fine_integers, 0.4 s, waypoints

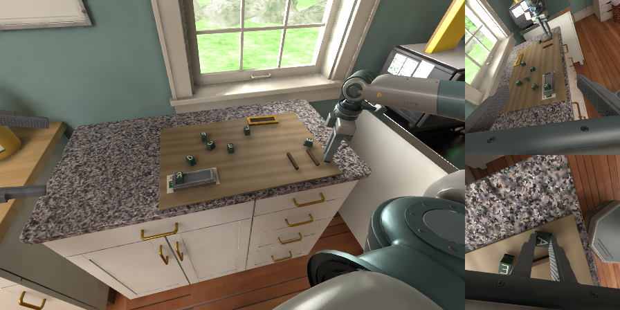R 381 -622 37, 0 1 -100, -66 75 0, 25. L 527 100 299, -3 -89 -46, -92 21 -34, 128. Base. Camera 123 -46 554, 60 -39 -70, -54 -84 0
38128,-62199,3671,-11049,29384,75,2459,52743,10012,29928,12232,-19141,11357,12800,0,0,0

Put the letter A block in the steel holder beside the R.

38643,-60761,8424,-12768,28648,15,31,52731,10015,29939,12223,-19129,11370,12800,3,10,4
